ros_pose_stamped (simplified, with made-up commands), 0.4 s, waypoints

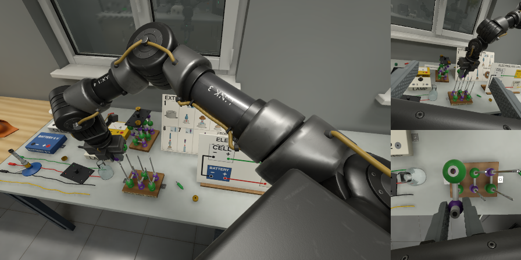R 601 -62 223, 17 -12 -98, -58 -81 0, 21. L 510 320 454, 44 -89 -7, -90 -44 0, 110. Base. Head -38 44. Camera 115 -49 741, 57 -44 -69, -61 -79 0
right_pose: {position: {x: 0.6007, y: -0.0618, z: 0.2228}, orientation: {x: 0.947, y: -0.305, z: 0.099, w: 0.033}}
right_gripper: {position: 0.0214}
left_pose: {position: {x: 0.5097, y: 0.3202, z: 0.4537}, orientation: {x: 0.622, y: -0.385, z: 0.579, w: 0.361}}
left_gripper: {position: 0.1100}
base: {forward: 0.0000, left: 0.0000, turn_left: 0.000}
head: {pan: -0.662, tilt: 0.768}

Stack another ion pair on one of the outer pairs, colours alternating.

right_pose: {position: {x: 0.5988, y: -0.0613, z: 0.2032}, orientation: {x: 0.946, y: -0.309, z: 0.094, w: 0.032}}
right_gripper: {position: 0.0158}
left_pose: {position: {x: 0.5097, y: 0.3197, z: 0.4539}, orientation: {x: 0.622, y: -0.385, z: 0.579, w: 0.361}}
base: {forward: 0.0003, left: 0.0000, turn_left: 0.000}
head: {pan: -0.660, tilt: 0.768}
